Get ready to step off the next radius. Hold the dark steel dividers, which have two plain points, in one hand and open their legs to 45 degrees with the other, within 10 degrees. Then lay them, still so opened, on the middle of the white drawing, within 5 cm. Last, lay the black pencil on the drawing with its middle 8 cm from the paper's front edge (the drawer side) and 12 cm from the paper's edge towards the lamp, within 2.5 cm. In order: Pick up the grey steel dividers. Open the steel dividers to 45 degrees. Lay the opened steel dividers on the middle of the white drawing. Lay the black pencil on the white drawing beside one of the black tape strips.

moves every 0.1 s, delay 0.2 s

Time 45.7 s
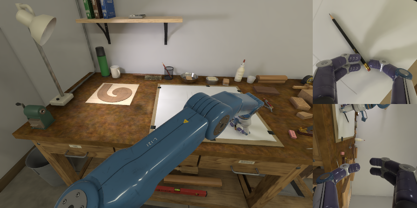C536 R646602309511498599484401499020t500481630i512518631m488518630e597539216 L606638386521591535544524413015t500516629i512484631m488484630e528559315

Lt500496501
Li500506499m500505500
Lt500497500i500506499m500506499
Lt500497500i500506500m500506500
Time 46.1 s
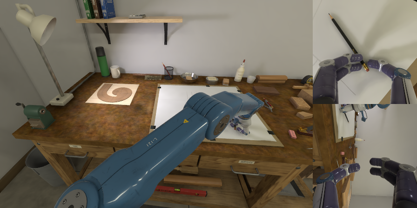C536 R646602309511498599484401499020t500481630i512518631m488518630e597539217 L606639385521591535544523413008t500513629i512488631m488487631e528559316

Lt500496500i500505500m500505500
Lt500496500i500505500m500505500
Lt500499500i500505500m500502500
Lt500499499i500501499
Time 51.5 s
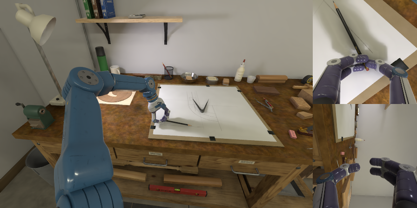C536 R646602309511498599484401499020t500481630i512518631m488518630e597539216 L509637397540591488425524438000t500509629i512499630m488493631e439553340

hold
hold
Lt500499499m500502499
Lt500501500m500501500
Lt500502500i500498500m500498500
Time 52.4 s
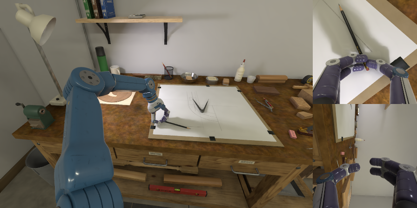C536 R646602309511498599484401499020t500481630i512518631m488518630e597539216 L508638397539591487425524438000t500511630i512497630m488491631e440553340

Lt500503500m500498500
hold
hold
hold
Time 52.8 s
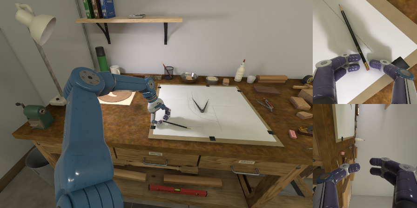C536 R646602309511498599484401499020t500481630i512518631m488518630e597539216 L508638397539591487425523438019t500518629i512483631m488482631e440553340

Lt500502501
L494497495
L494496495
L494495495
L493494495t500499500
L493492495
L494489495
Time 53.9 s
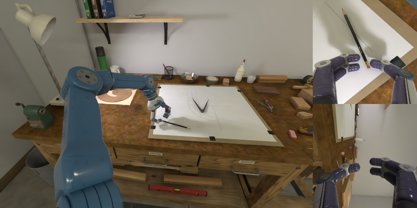C536 R646602309511498599484401499020t500481630i512518631m488518630e597539216 L508634397539591487425524439020t500519630i512482631m488482631e438552339

L512461496497500491500
L517463496496499489500
L517469497496499490500
L512476497497500492500
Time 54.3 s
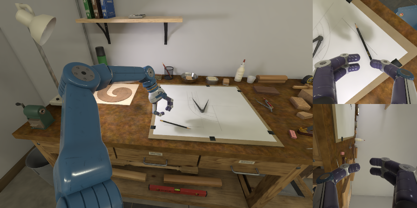C536 R646602309511498599484401499020t500481630i512518631m488518630e597539216 L513620397546588486427528438020t500519630i512482631m488482631e439548338

L505486496498500495500
L499493496
hold
hold
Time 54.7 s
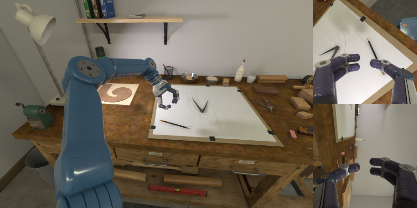C536 R646602309511498599484401499020t500481630i512518631m488518630e596539216 L521610398556581482430534437020t500519630i512482631m488482631e443544337

hold
hold
hold
hold
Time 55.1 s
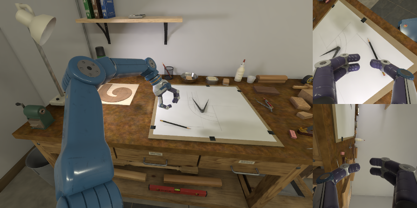C536 R646602309511498599484401499020t500481630i512518631m488518630e597539216 L521610398556581482431534437020t500519630i512482631m488482631e443544337

hold
hold
hold
hold
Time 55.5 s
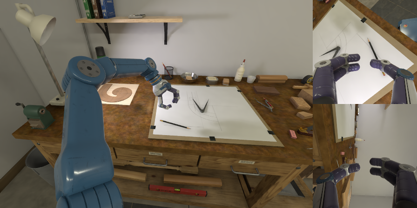C536 R646602309511498599484401499020t500481630i512518631m488518630e597539216 L521610398556581482431534437020t500519630i512482631m488482631e443544337

hold
hold
hold
hold
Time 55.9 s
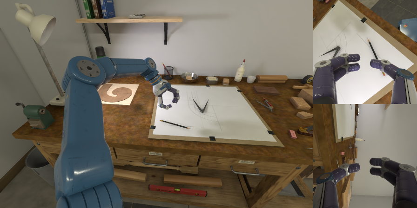C536 R646602309511498599484401499020t500481630i512518631m488518630e597539216 L521610398556581482431534437020t500519630i512482631m488482631e443544337

done
